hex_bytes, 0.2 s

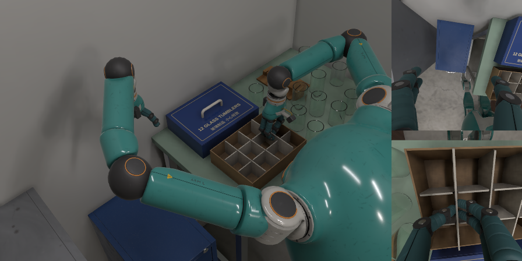R 169 1099 1031, -6 100 -6, -75 -8 -66, 0, tips 0 -8 145, 12 7 146, -12 7 146. L -241 893 855, 0 100 0, 71 0 71, 126, tips 0 75 145, 12 -74 147, -12 -74 147. Base. Camera 1968, -6 72 70, 100 8 0

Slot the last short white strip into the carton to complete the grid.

7FB7F3873800800800FF0800800800800800800800800800800800800800800800000800800800800800800800800800800800800
